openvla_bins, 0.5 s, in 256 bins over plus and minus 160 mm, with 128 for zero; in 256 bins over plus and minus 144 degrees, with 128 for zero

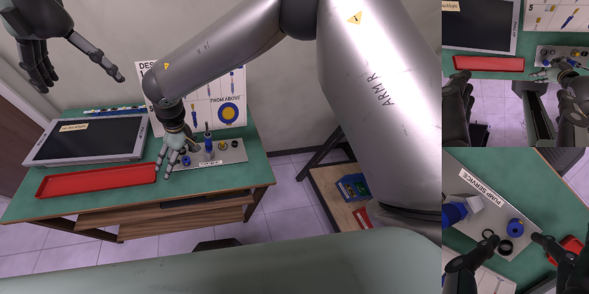R -133 27 606, 0 58 81, -60 65 -47, 47, tips 0 -33 145, 23 102 129, 0 32 147, -23 102 129. L -305 -152 366, 0 59 81, 99 -9 7, 126, tips 0 76 145, 23 -74 147, 0 -74 147, -23 -74 147. Camera 580, 0 -59 -81

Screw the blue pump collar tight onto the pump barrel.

127 137 140 128 128 128 97 128 128 128 128 128 128 128 128 128 128 128 128 128 128 128 128 128 128 255 128 128 128 128 128 128 128 128 128 128 128 128
